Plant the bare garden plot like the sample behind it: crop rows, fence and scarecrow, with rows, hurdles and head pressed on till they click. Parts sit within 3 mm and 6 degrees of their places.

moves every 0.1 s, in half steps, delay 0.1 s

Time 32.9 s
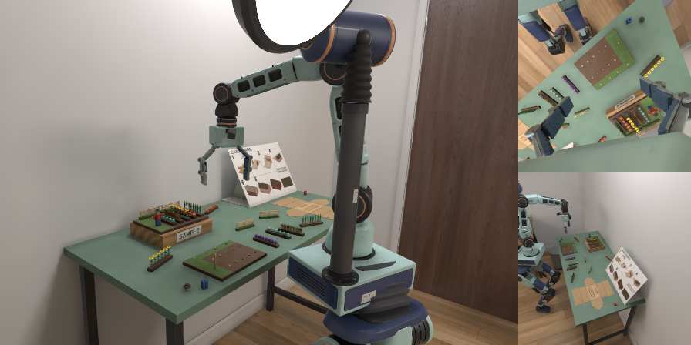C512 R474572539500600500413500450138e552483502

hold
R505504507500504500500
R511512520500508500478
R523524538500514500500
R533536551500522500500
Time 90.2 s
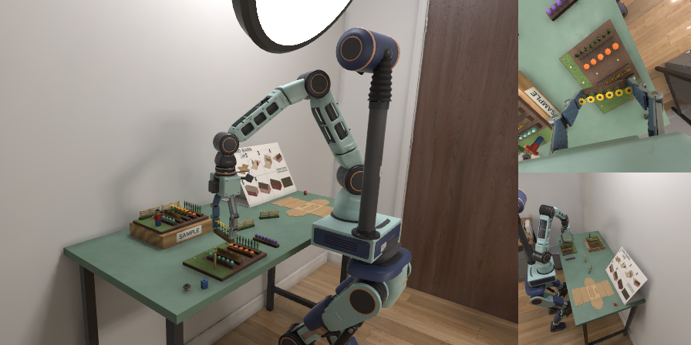C512 R476610532499600500560500420098e545492562

R532540505500468498500
R520548501500472500500
R510546501500482500500
R502534502500492500500
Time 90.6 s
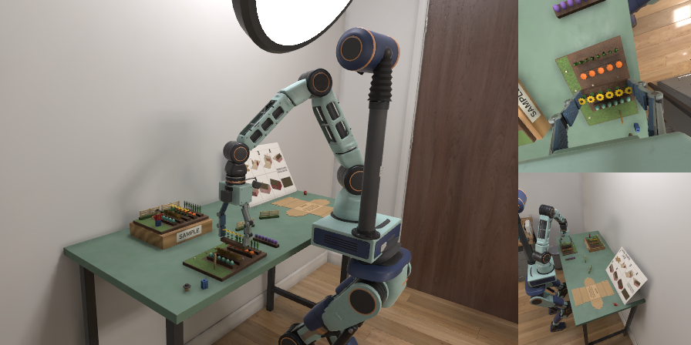C512 R483618533500600500577500437098e545492563

R500520500
R500510500
hold
hold
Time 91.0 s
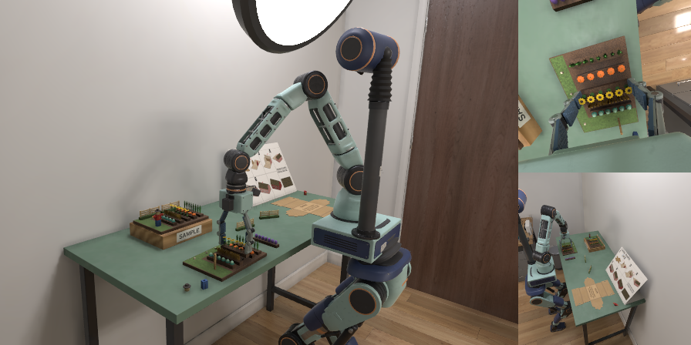C512 R484623533500600500580500440098e542494563

R500500500
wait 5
R500502500500498500500
R500506500
R500510500
R500514500
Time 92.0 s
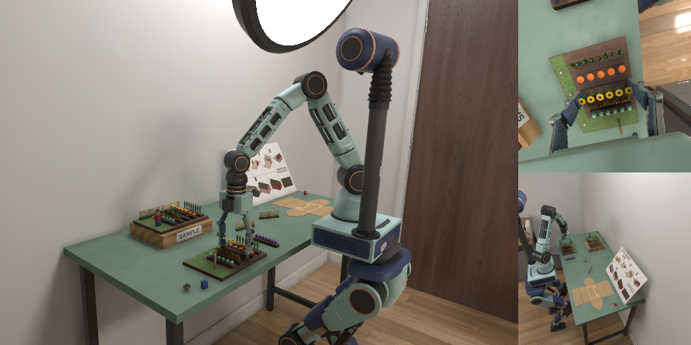C512 R484624533500600500580500440098e541494563

R500514500
R500514500
R500514500
R500518500
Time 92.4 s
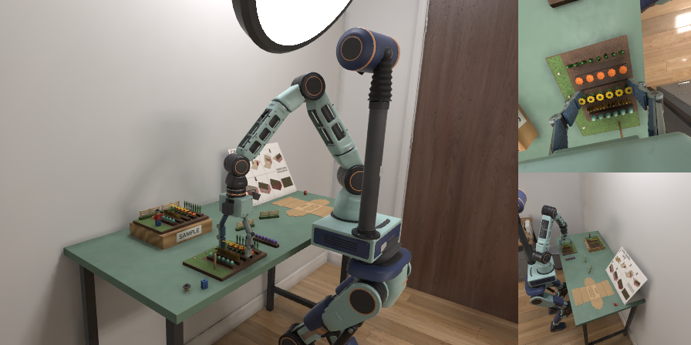C512 R484627533500600500580500440098e540495563

R500524500
R500526500
hold
hold
R500516500
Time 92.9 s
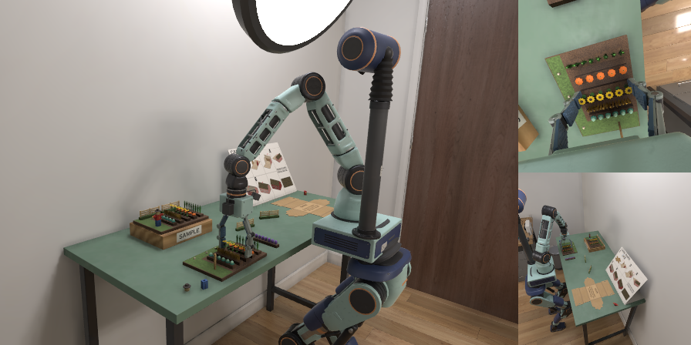C512 R484627533500600500580500440099e539495563

R500504500
R500500500
R500498500
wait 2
R500500500
R500502500500500500516
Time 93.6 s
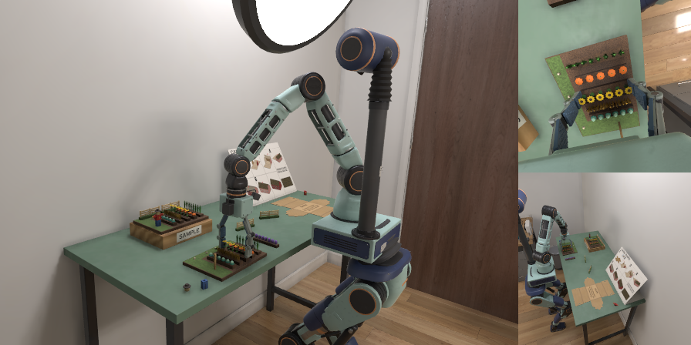C512 R484627533500600500580500440098e540495563

hold
R500502500
hold
hold
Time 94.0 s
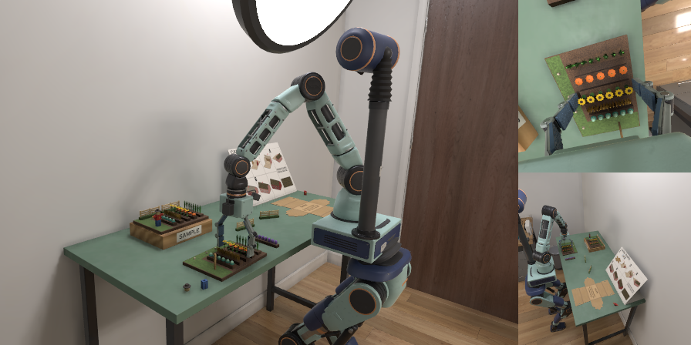C512 R484627533500600500580500440115e540495563

hold
R500476500
R500454500
R501454504500502500500
R502466512500504500500
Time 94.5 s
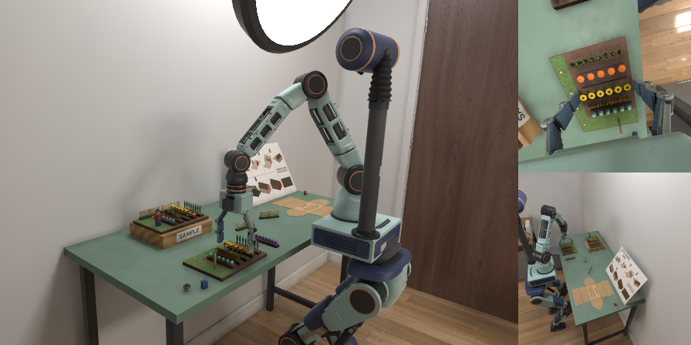C512 R484622533500600500580500440115e543493563

R509472536500508500500
R518474561500512500460
R524478584500514500460
R526482599500516498460
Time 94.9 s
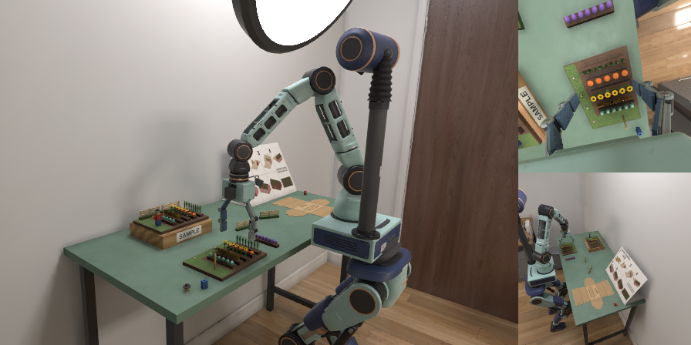C512 R486615541499600500576500436114e550489566

R527486605500516498460
R529490605502516498460
R531494605502516500460
R531498605500516500461
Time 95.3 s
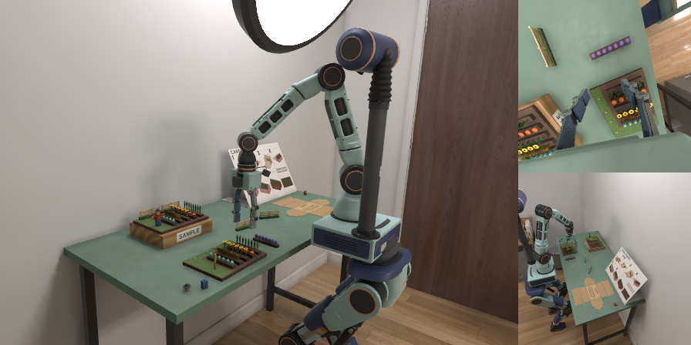C512 R492612564500600500568500427065e560486572

R531500605500516498500
R532502604502516498500
R531504605502516500500
R533506606502516500500
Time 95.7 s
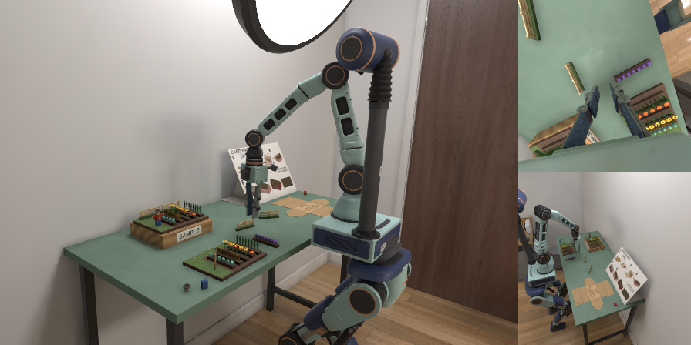C512 R498612587500600499558500419026e565484576

R536506604502516498500
R538504604502516498500
R538502602502516500500
R538500600502514500500
